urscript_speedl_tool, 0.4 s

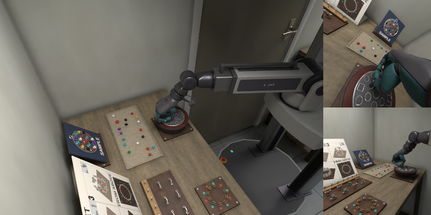R 16 756 692, 4 100 2, -96 4 -29, 0, tips 18 37 104, 19 58 104, 7 33 77, -8 30 70, -17 31 62. Base. Camera 828, 0 69 72, 100 0 0

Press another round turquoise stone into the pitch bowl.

speedl(in_tool([0.002, -0.015, 0.010, 0.00, 0.00, 0.01]), a=5)
rq_move(255)
set_thumb([0.000, 0.000, 0.000])
set_index([0.000, 0.000, 0.000])
set_middle([0.000, 0.000, 0.003])
set_ring([0.000, 0.000, -0.003])
set_little([-0.002, 0.000, 0.000])
set_base([0.000, 0.000, 0.000])
